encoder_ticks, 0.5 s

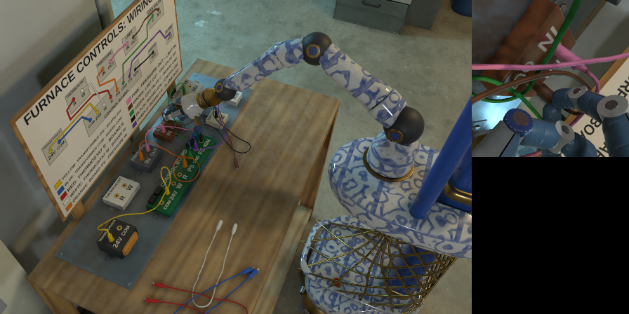R joints 15 62 30 77 27 -6 -57, 809 89 898, 76 25 -60, 57 16 80, 15, tips 0 28 102, 9 6 143, -6 5 142. Torso joints 537. Base. Camera 132 1041 2071, 25 -58 -77, -91 -41 1
2222,2750,2392,2925,2356,1985,1399,15,0,28,102,9,6,143,-6,5,142,537,0,0,2048

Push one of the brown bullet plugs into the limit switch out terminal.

2199,2729,2358,2921,2376,2007,1411,12,0,28,102,-6,-2,134,6,-1,134,537,0,0,2048
